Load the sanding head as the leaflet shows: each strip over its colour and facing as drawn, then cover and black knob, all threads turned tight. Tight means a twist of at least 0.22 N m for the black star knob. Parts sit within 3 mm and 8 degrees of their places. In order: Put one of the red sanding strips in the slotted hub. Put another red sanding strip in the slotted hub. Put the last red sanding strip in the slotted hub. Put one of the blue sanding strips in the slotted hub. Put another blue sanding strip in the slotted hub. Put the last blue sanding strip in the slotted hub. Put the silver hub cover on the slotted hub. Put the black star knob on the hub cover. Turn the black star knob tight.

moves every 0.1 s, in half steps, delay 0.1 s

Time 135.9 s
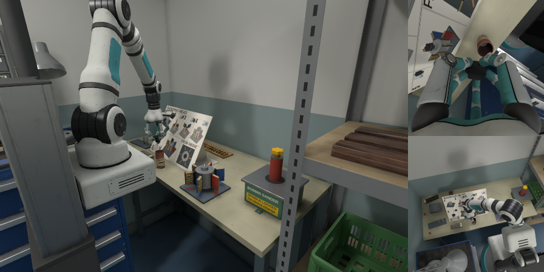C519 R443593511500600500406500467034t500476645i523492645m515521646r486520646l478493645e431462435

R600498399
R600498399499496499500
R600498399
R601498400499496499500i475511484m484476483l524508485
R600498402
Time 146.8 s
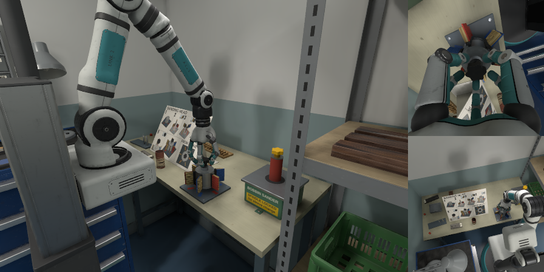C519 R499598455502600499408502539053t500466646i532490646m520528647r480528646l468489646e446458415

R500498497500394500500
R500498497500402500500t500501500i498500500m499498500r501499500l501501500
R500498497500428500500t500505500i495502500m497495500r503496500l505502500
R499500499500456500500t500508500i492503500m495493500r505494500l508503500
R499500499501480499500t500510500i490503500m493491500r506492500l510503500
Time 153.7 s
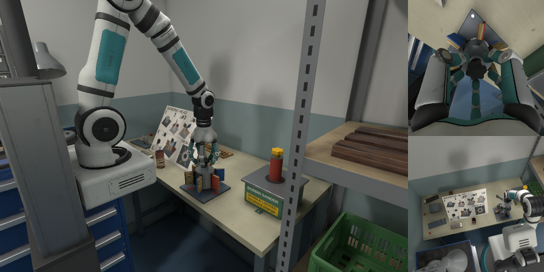C519 R499598455499600501560501420052t500466647i533490646m520527646r479527647l467489647e447458415

R500498497501394501500
R500500497500392500500
R500500497500390500500
R499498499500390500500
R500498497500390500500
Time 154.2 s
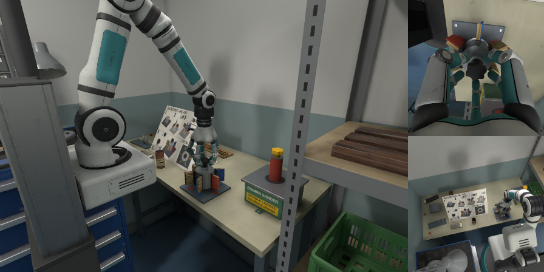C519 R499598455498600500600502508052t500466647i533490646m520527646r479527647l467489647e447458415

R498498496500390500500
R498500496500390500500
R499500499500390500500
R499498499500390500500
R500498497500390500500
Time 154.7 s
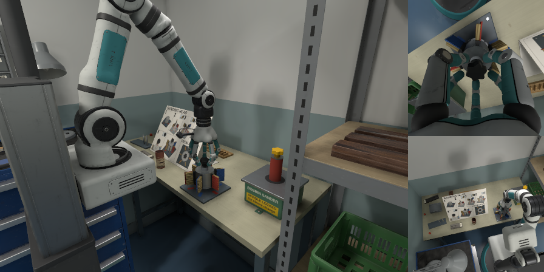C519 R499598455499600498546502589052t500466647i533490646m520527646r479527647l467489647e447458416

R500498497500390500500
R500498497500390500500
R500498497500392500500
R500498497500394500500
R501498499501394499500
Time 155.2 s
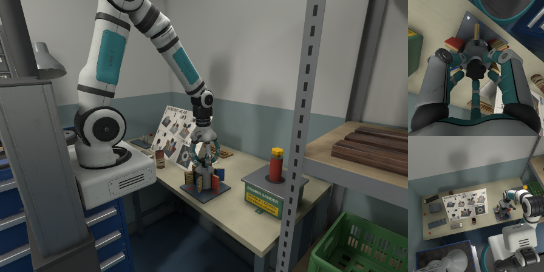C519 R499598455501600498450502586052t500466647i533490646m520527646r479527647l467489647e446458415

R501498499501394499500
R501500496500396500500
R500500497500396500500
R500498497500396500500
R500498497500396500500t500501500r501499500l501500500
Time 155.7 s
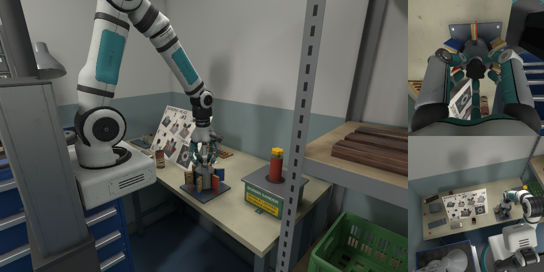C519 R499598455502600500400502508052t500466647i533490646m520527646r479527647l467489647e446458415

R500498497500418500500t500504500i496501500m497497500r503496500l504501500
R500498497500448500500t500508500i493502500m495494500r505494500l508502500
R501498499500476500500t500510500i490503500m494492500r507492500l510503500
R499500499500492500500t500511500i489503500m493491500r507491500l511504500
R499500499t500501500i490503500m496494500r501499500l505502500
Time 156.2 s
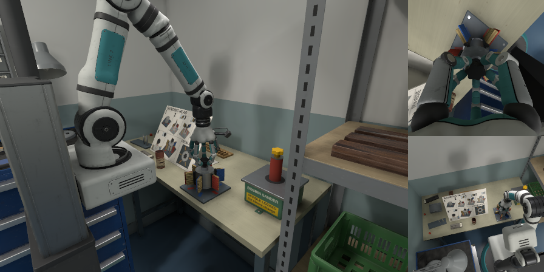C519 R499598455502600500407502465037t500475647i525492647m516522647r485521648l475492647e446458415

Rt500506497i493503496m494492496r506491495l508503496
Rt500515491i482506488m488483488r513482487l519506488
Rt500522487i473510481m483476480r519475480l529510480
Rm483476481
Rr518476482l526509483
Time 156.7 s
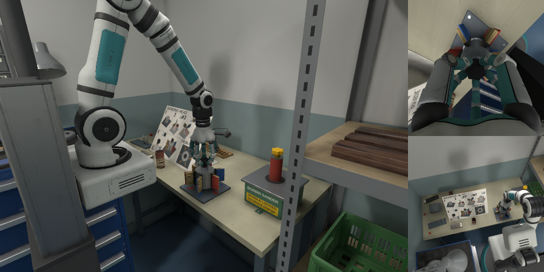C519 R499598455502600500406502465033t500476646i523492646m515521646r485520646l477492646e446458415

R500498497501506499500
R500498497501518499500i474510483
R500498497500538500500
R500498497500570500500
R500498497500594500500
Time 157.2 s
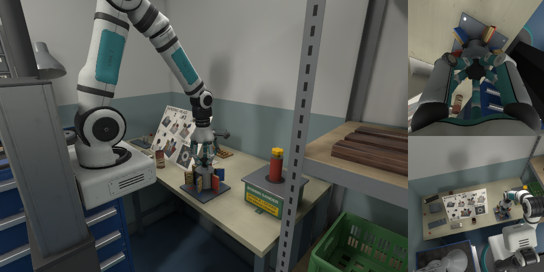C519 R499598455502600500400502493033t500476646i523492646m515521646r486520646l477493646e446458415

R500498497500604500500
R500498497501606501500
R498498496500606500500
R498498496500606500500t500520489i475511483m484475483
R498498496500604500500
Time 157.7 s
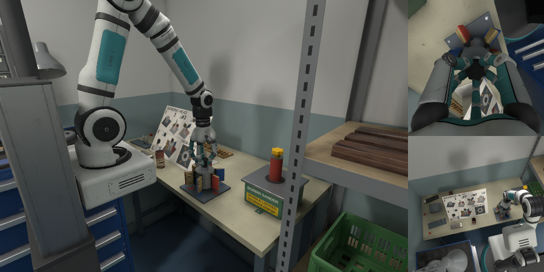C519 R499598455501600498438502578034t500476646i523492646m515521646r486520646l477493646e446458415

R500498497500604500500
R500498497500606500500
R498498496500610500500
R498498496500612500500
R500498497500610500500
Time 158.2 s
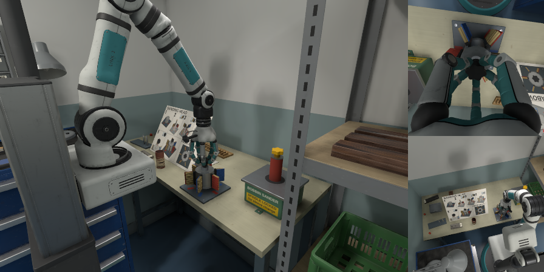C519 R499598455499600498532502595034t500476646i523492646m515521646r486520646l477493646e447458416

R500498497500610500500i475512483m484475482r517476483l526507484
R500498497500610500500
R500498497500610500500
R500498497500612500500
R500498497500612500500
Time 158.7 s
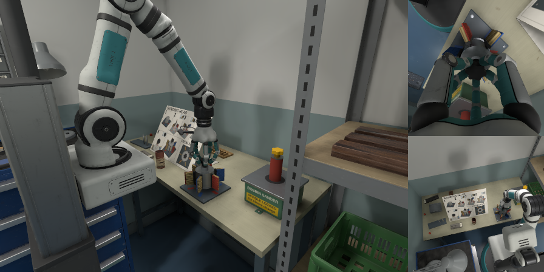C519 R499599455498600499597502523034t500476646i523492646m515521646r486520646l477493646e447458416

R500498497500610500500
R500498497500610500500
R500498497500608500500
R500498497500606500500i475513483l526508484
R500498497501606499500
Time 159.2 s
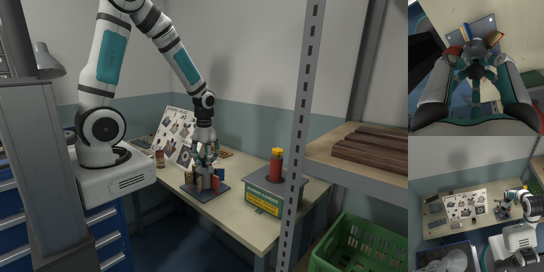C519 R499599455499600501572502430033t500476646i523492646m515521646r486520646l477493646e447458415

R500498497501606499500
R500498497501606501500
R500498497501606501500
R500498497500606500500
R500498497500604500500
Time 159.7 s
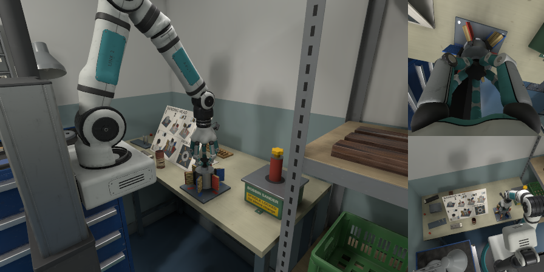C519 R499599455500600502482502402033t500476646i523492646m515521646r486520646l477492646e446458415

R500498497500590500500i475514483m485474482
R500498497500564500500
R500498497500536500500
hold
hold
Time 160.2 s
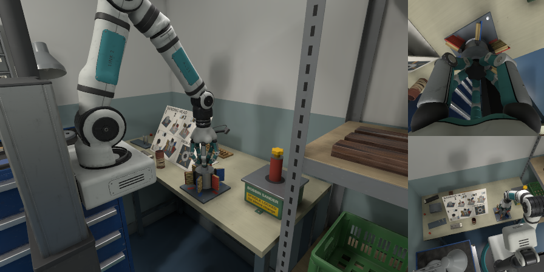C519 R499599455501600501437502423034t500476646i523492646m515521646r486520646l477492646e446458415

R500498497501500499500
hold
hold
R500496497t500511495i485508492m491484492r510486492l515505493
Rt500501500i498501500m499498500r501498500l502501500
Rt500499500i501500500m500501500r500501500l499500500
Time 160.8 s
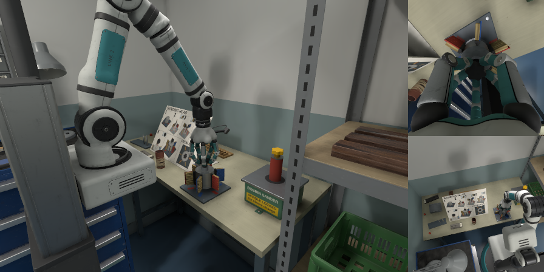C519 R499599455502600502437502423034t500476646i524492646m515521647r485520647l477492646e446458415

R500498497500498500500
R500500497500488500500t500500499i500500499m500500499r500500499l500500499
R500500497500470500500t500500499i500500499r500500499l500500499
R500498497500440500500t500496499i504499499m503503499r498503499l496499499
R500498497500412500500t500491500i508498500m505506500r496507500l492498500
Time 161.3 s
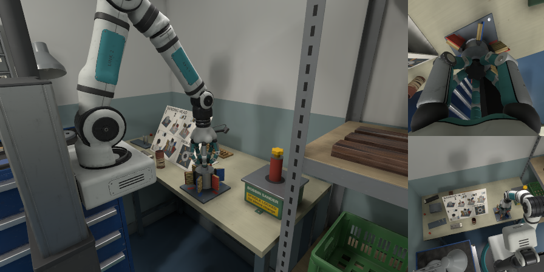C519 R499598455501600502450502414039t500474646i526491646m516524647r483522647l475491646e446458415

R499498499500398500500i506499501m505505500r496507500l492498500
R499500499500394500500t500496501m502502501r497504500l496499501
R500500500500394500500r499501500
R500498497500394500500
R500498497500394500500r501499500
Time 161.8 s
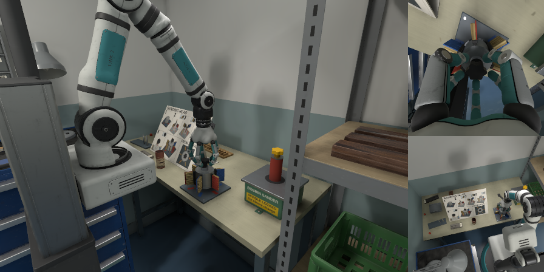C519 R499599455500600502540502409053t500466647i532490647m520528647r479528646l468490647e447458415

R500498497500396500500
R499498499500394500500
R499498499500392500500
R500500497500390500500
R500500497500390500500
